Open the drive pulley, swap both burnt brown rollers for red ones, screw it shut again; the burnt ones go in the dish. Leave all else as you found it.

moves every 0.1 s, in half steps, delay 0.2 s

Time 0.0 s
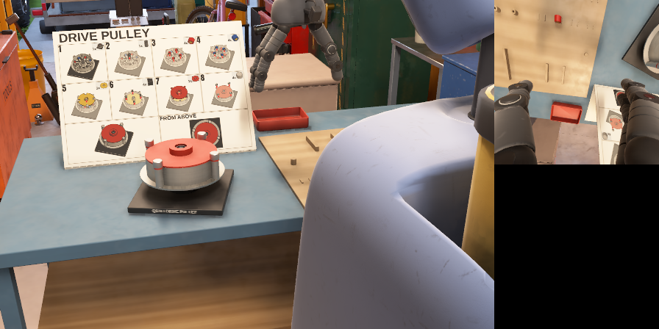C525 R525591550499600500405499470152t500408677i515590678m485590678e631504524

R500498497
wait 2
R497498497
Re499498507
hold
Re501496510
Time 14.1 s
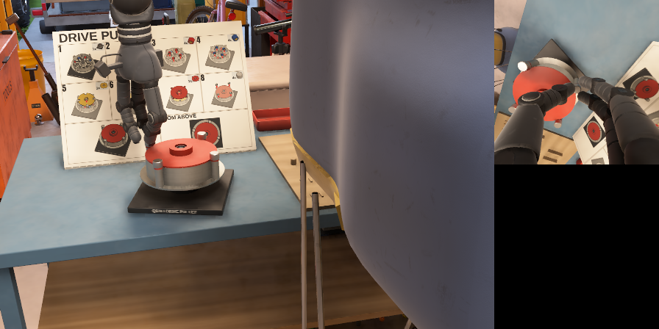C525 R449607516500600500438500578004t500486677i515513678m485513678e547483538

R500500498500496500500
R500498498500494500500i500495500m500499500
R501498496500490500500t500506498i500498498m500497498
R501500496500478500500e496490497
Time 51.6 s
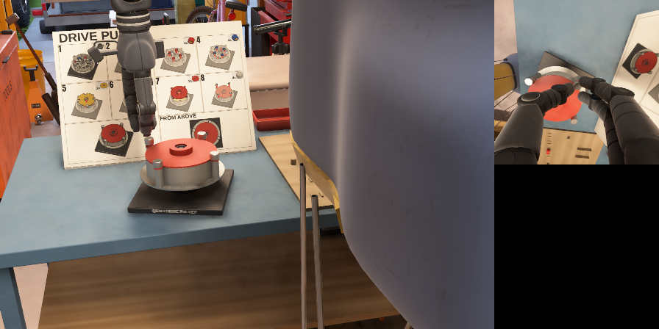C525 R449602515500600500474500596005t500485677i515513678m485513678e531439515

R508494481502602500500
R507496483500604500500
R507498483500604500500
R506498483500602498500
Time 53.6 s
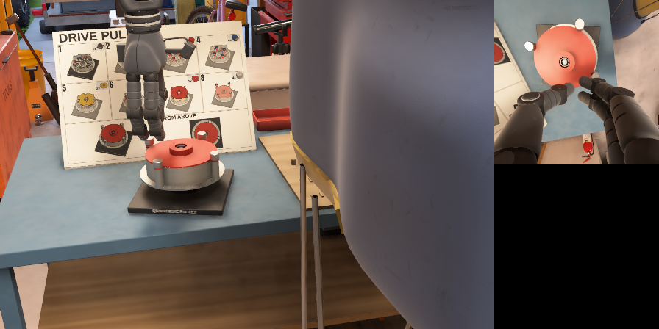C525 R456599502499600500478500402005t500485677i515513678m485513678e551483541

R507500487502592500500
R506498489502588500500e502488500
R506500489500586500500e498488498
R505498487500586500500e504508503
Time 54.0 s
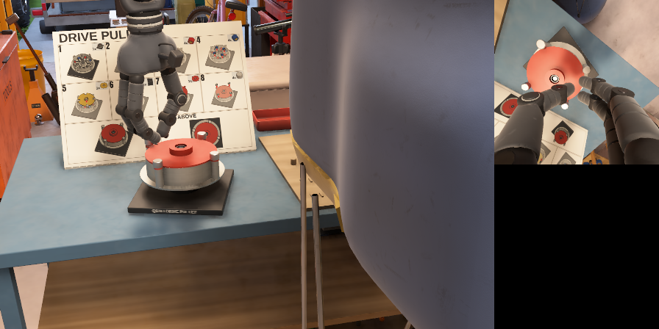C525 R457599500500600500421500439005t500485677i515513678m485513678e552490542

R505500487500586500500e504508503
R506502489502586500500e500490500
R509500487502590500500e502504500
R507498485500590500500e505516503
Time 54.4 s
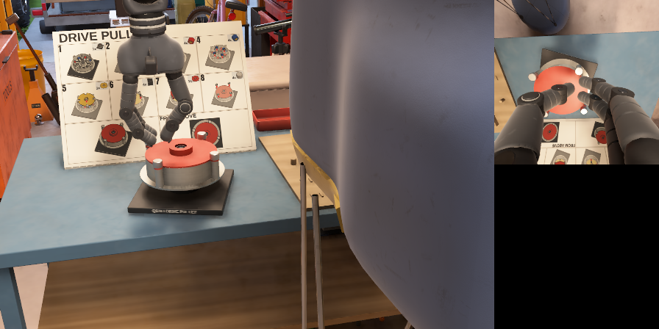C525 R458600498500600500400500491005t500485677i515513678m485513678e552489542

R506502489500568500500e500500500
R503502495500542500500e493476494
R501502496500520500500
hold
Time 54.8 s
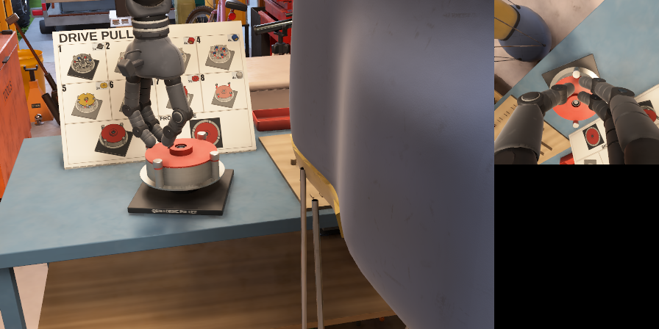C525 R460600496500600500417500555005t500485677i515513678m485513678e552489542

hold
R500498498
hold
hold
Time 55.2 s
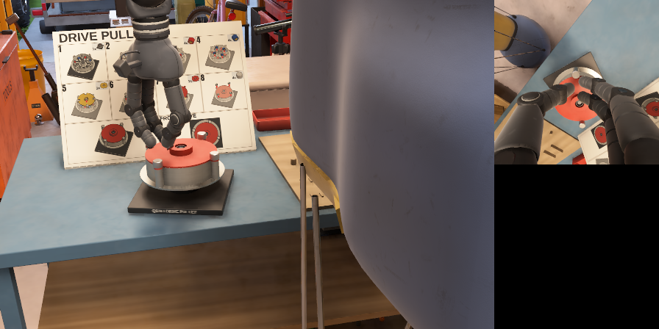C525 R460601495500600500422500563005t500485677i515513678m485513678e552486541

R496502491e491490494
R491508484500502500500e484484491
R484516476500504500500e473486484
R483522474500506500500e473494484
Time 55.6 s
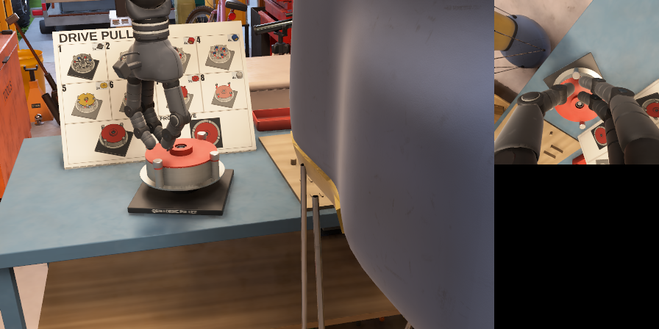C525 R460602495500600500422500563005t500485677i515513678m485513678e551485541

R488524479e482510490
R496518489
R499508496
hold
